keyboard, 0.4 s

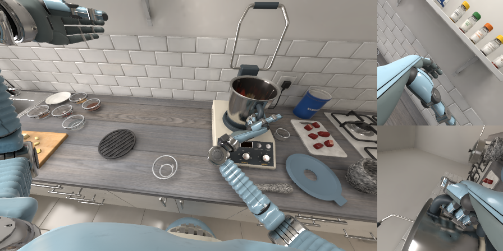R 261 309 373, 2 -39 92, 100 -7 -5, 0, tips 56 138 64, 24 69 57, 5 66 54, -13 65 55, -31 73 60. L -233 53 426, 84 14 52, 53 -14 -83, 108, tips 16 -23 126, 25 -155 127, 7 -155 127, -11 -156 122, -28 -156 103. Camera 549, 0 74 67, 100 0 0

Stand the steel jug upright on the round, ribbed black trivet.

R> ring 0 -1 -1
